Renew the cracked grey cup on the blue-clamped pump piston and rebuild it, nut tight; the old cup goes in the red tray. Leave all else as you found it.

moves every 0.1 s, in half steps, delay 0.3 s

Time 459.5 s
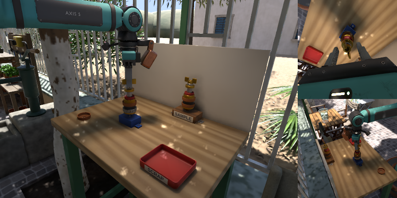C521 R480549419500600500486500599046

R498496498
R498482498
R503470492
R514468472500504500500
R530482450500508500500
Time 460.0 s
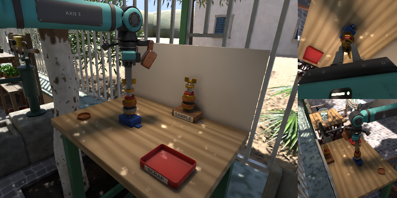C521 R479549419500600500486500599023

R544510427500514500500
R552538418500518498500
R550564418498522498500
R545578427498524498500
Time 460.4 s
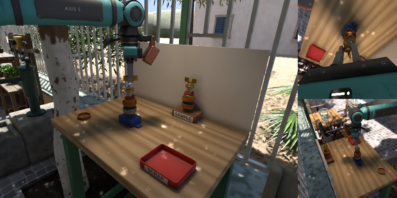C521 R482545415500600500488500599023

R538592437498526500500
R531602448500526500500
R524610459500524500500
R517610470500520498500
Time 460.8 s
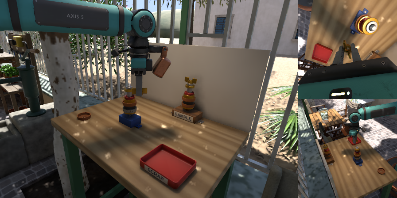C521 R492555400500600500501500600023

R509606481500514498500
R504596489500508498500
R501574494500504500500
R499548496
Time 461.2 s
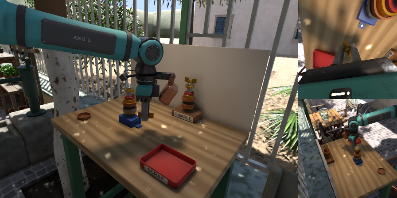C521 R497576392500600501517500599023

R498522498
hold
hold
R498498500500500500540
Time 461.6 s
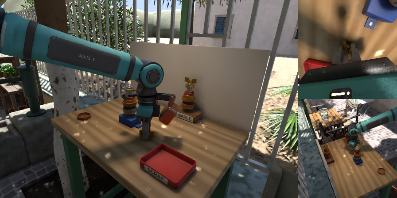C521 R498591391500600500521500598023

R498498500500500500540
R500498498500500500540
R500498498500500500540
hold
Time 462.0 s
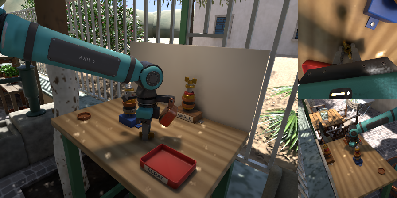C521 R498592391500600500521500598024

R498498500
R498496500
R497482503500504502500
R495464507501508506500
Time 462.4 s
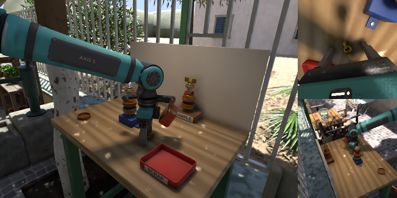C521 R498592390500600500521500598086

R490446519503516512500
R483438531507524519500
R478442541508528523500
R474448544510530524500
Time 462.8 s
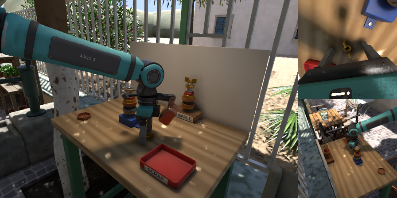C521 R498589391498600501523500597086

R472458546511530524500
R471462549513532525500
R467466552514532524500
R462468555515530523500
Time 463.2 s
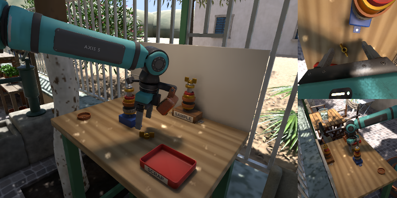C521 R494579398486599506539500592086

R453472560515528519500
R450476564514526517500
R455484553509518511500
R467492536
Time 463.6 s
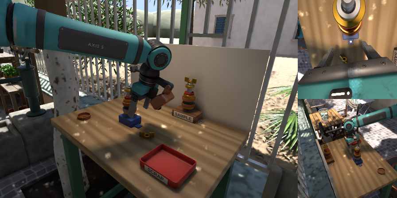C521 R488572408474595519557500582086

R481496517
hold
hold
hold
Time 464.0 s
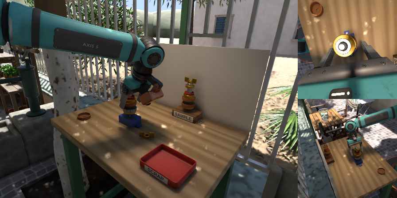C521 R480569418469591528567500574086

R499498499501500501461
hold
hold
hold
hold
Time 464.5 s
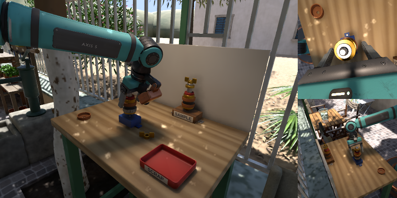C521 R479569419469591528567500574076

hold
R499488499
R500472500
R500442500
R500412500
R499386499
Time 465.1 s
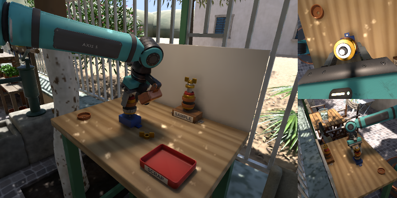C521 R480569419468591528567500574058

R499376499
R503384497
R513404496
R524442494
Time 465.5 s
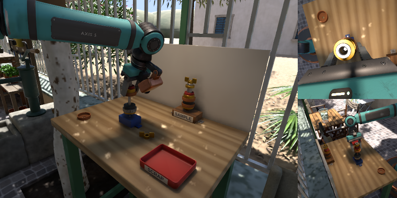C521 R480555419469591528567500574058

R537484490
R549530488500500500500
R557566486
R557588486
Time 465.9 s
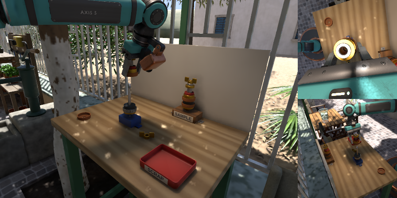C521 R482538419469591528567500574058

R553600487
R545604487
R540606488
R539606489
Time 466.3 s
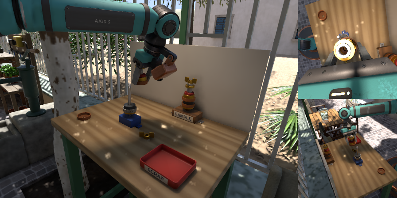C521 R492548416469591528567500574058

R534608490
R526602493
R516584494
R509562495
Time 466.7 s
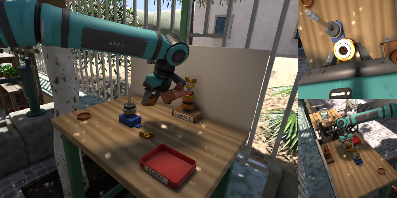C521 R502572414469591528567500574058

R504538496
R501522499
R499512499
R499508499
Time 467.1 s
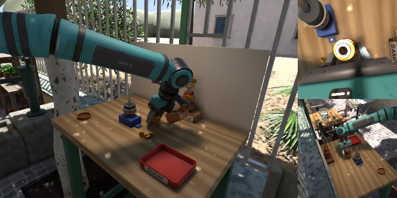C521 R505587414469591528567500574058

hold
hold
R499496499
hold
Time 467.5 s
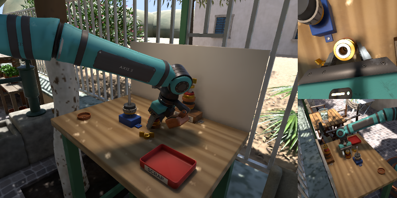C521 R505591413469591528567500574058

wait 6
R499494499500500500528
R499498499
hold
hold
hold
R496490501
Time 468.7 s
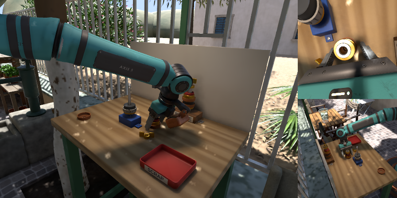C521 R505591413469591528567500574086

R494476503
R483454505
R467430506
R447416510
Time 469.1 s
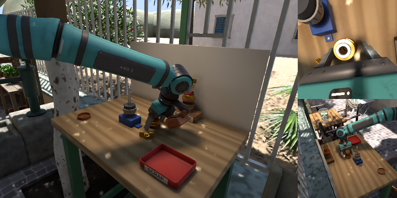C521 R505591413469591528567500574086

R431414514
R421428518
R413446517
R420478516
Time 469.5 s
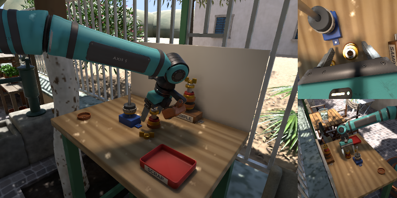C521 R500580414469591528567500574086

R436514513
R460536509
R480536505
R493524501
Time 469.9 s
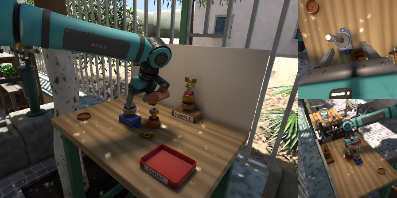C521 R485569418469591528567500574086

hold
hold
hold
R499498499501500499461
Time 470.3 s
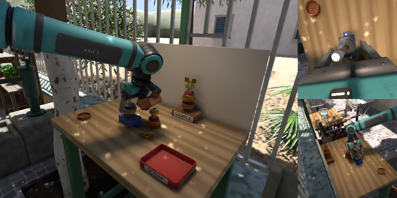C521 R480576419469591528567500574086

hold
hold
hold
R499494499
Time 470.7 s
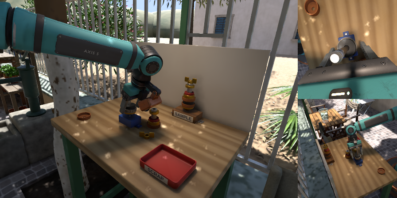C521 R480576419469591529567500574067

R499480499
R499456499
R499424499
R499396499
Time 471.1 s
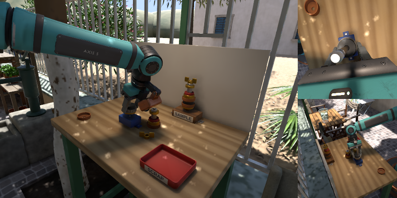C521 R480576419469591529567500574058

R499380499
R499380499
R499394499
R502414493
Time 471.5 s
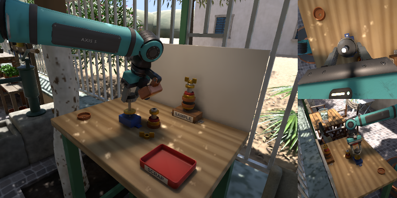C521 R480562419469591528567499574058

R511448471
R525478445
R539504418
R546518404
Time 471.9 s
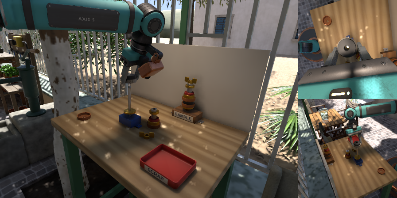C521 R480543418469591528567500574058

R549528399499498501500
R549534396
R549540396
R548544398499496499500
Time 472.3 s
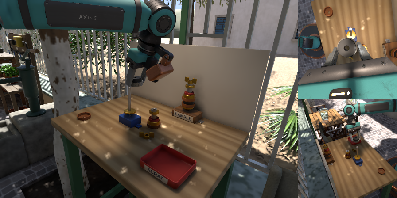C521 R489545401469590529567499574058

R548546401
R548548404499496499500
R546552404500496500500
R544558407
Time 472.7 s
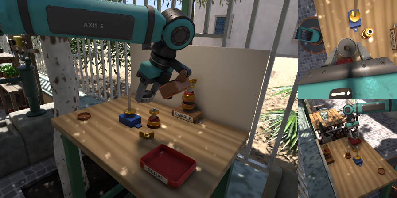C521 R497552384468590528566500575058

R544564410
R541570416
R536576425
R528578440
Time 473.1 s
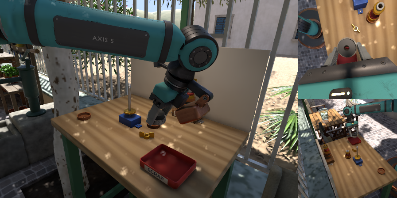C521 R506563367467590528564499576058

R518562462
R506542482
R500518494
R497504500
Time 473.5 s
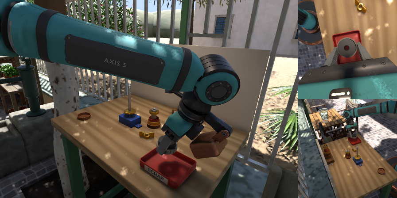C521 R513577353467590528564499577058

hold
hold
hold
hold
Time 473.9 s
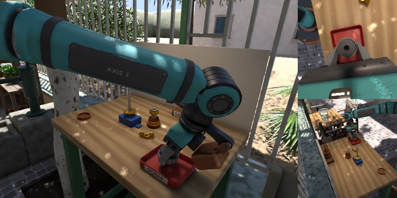C521 R513582352468591528564500577058

hold
R497494503
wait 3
R498514501
R498530501
R498540501
R498534501
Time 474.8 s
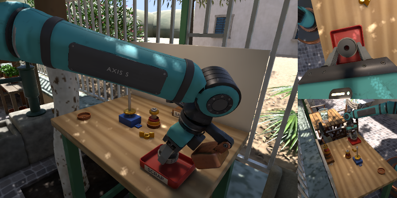C521 R513582352468591528564500577058

R498520501
R497508500
hold
hold
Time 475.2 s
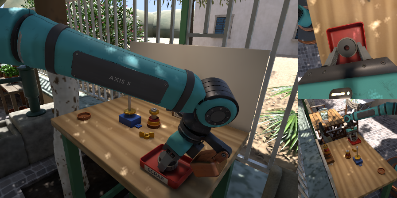C521 R514588352468590528564500577058

hold
R498498501499500498510
R498498501499500498509
hold
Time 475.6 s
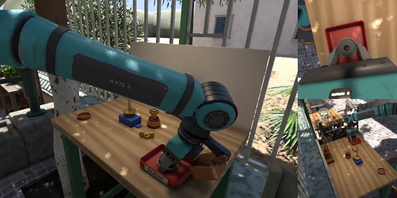C521 R513590352468591528564500577058

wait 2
R497488500
R496480501
R496476501
R496478501
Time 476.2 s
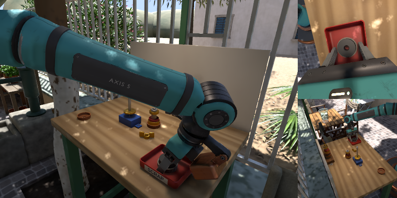C521 R514590352468591527564500577067

hold
R498492501
hold
hold
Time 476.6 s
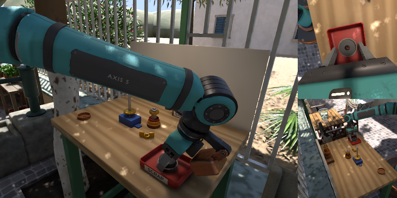C521 R513586352468591527564500577067

hold
R497498500500500500471
hold
hold
hold
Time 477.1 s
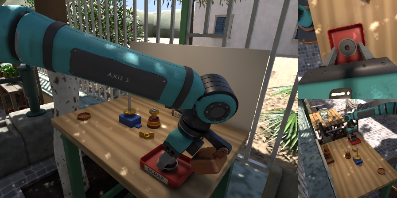C521 R513586352468591527564500577067

R498494501
R498480501
R494462505
R476450518
R456448537
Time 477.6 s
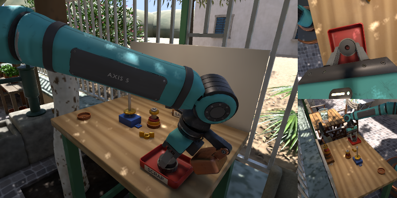C521 R513586352468591527564500577049

R432458559
R416470574
R406482581501502502500
R403488584
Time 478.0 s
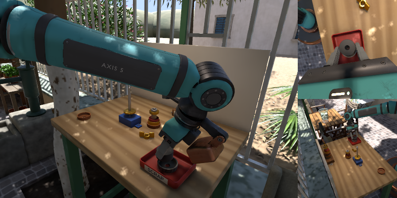C521 R510579355468591527564500577049

R403492584
R403494583500502500500
R403496583
R403498583500504500500
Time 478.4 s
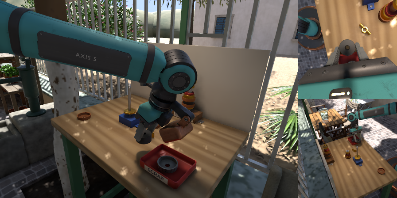C521 R494575370468591527565500576049

R403500584
R404502584
R404502585503502500500
R403504583
